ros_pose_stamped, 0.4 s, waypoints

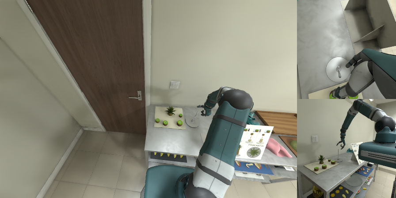R 637 -229 208, 59 31 -75, -57 -50 -65, 46, tips 15 4 124, 15 86 126, 6 43 75. Base. Camera 21 182 919, 71 8 -70, 11 -99 0
pose: {position: {x: 0.6369, y: -0.2287, z: 0.2078}, orientation: {x: -0.840, y: 0.409, z: -0.211, w: 0.286}}
gripper: {position: 0.0461}
thumb: {thumb_x: 0.0153, thumb_y: 0.0036, thumb_z: 0.1244}
index: {index_x: 0.0148, index_y: 0.0864, index_z: 0.1255}
middle: {middle_x: 0.0061, middle_y: 0.0431, middle_z: 0.0745}
base: {forward: 0.0000, left: 0.0000, turn_left: 0.000}

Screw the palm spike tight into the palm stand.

pose: {position: {x: 0.6269, y: -0.2400, z: 0.2012}, orientation: {x: -0.933, y: 0.119, z: -0.213, w: 0.264}}
gripper: {position: 0.0265}
thumb: {thumb_x: 0.0152, thumb_y: 0.0160, thumb_z: 0.1245}
index: {index_x: 0.0153, index_y: 0.0750, index_z: 0.1256}
middle: {middle_x: 0.0058, middle_y: 0.0431, middle_z: 0.0752}
base: {forward: 0.0002, left: 0.0000, turn_left: 0.000}
